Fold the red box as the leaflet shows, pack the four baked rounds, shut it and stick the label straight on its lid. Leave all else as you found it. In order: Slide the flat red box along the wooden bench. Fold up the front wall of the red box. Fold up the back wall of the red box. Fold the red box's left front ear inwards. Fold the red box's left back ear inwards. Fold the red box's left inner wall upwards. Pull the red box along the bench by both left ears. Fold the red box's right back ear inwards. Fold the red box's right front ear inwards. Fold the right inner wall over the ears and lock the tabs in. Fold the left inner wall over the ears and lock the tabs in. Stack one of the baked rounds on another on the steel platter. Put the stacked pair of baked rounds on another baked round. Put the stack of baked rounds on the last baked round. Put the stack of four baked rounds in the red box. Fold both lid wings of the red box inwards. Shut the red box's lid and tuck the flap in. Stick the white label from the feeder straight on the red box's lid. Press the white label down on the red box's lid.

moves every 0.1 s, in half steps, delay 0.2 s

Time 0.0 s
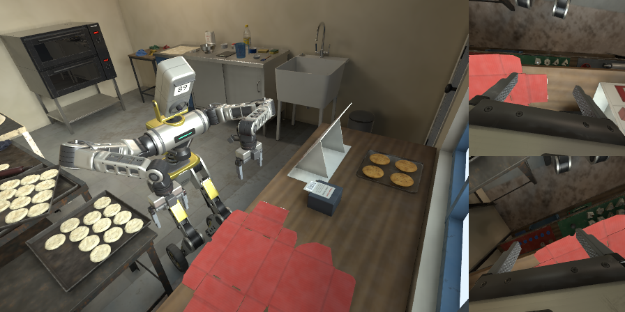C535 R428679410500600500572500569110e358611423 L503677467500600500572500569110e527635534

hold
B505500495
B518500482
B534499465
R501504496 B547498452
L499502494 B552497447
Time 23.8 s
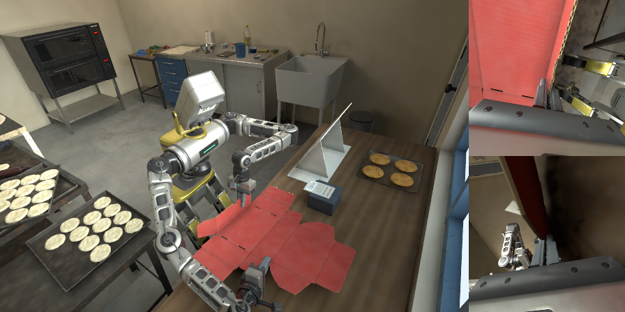C535 R512700376546520586502597476003e434671375 L490702440493598482419505558002e547653497

R486498492480494460500 L492506484504500495500
R482500491480494460500 L492508481505500496500
R479502492480494460500 L490508480505498496500
R477504490480494460500 L488508479502498497500
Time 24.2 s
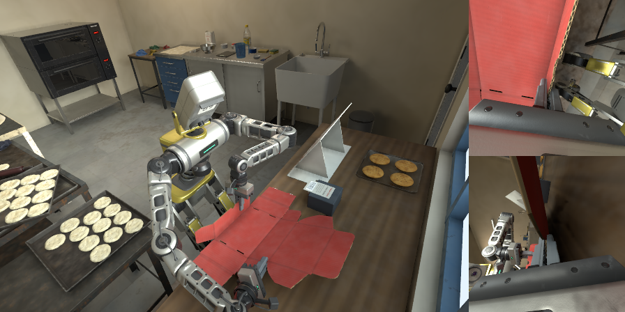C535 R510699375548519586529589464003e430672374 L489703437497599487419505559002e544652491

R476504489480496460500 L490508477504498495500
R473504490480496460500 L488508476504500495500
R470504487479496462500 L486508475502500497500
R470506487479498462500 L486506472502500497500
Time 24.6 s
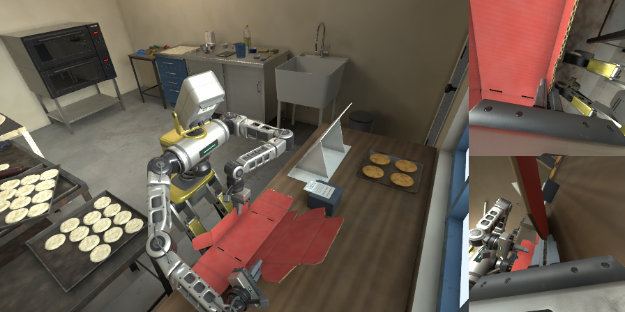C535 R505699372551516585554571454003e425674374 L486706433500600492419505559002e539652485

R468506486479498462500 L486506472502498497500
R467504488479498462500 L486506472502498497500
R467502488477498463500 L486506475502500497500
R467500491477498463500 L486502475
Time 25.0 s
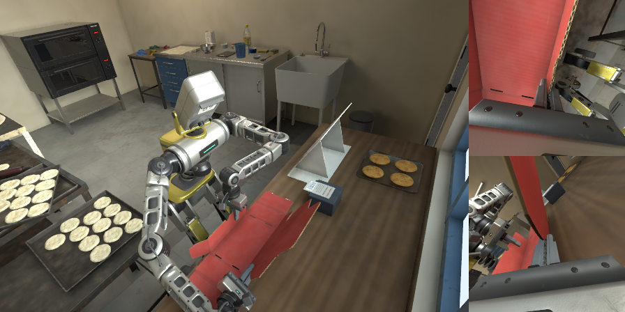C535 R499700369553515583569549447003e420675374 L483707428502600496419504559002e535652480

R469498492476498465500 L486500475
R472500491478498469500 L487502478
R475500494482500474500 L490502480
R481502496487500480500 L494502485
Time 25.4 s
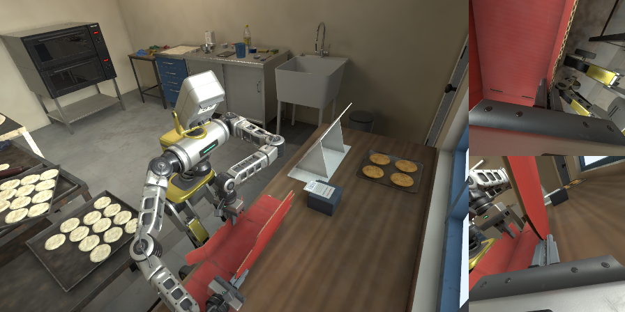C535 R491700367557514581580516442003e411676374 L480708422504600497419505559002e529652474

R490502497491500488500 L496500489
R496502499496500495500
hold
hold
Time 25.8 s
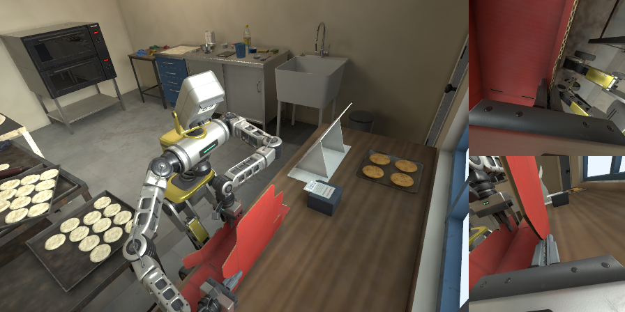C535 R488699366558514580581501441003e408676374 L479708420504600497419505559002e527652473

L501502498501500498532
hold
R500502500500500500500 L500500500500500500500
hold
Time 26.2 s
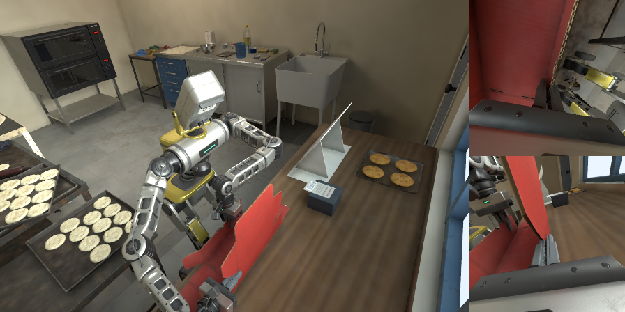C535 R487699366558514580581500441003e408676374 L479708419504600497419505559019e527652473

L504500508500500500504
L525500536
L550500567500498500500
L553502579499484502500
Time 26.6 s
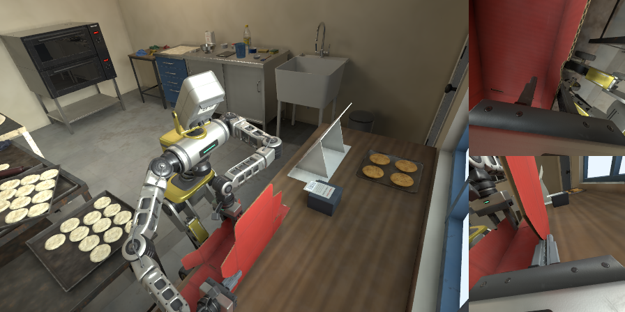C535 R487699366558514580581500441003e408676374 L479708421504600497419505559038e530652475

L539502574499468502495
L522502564499452502500
L509504554499440502496
L503504550499436502500
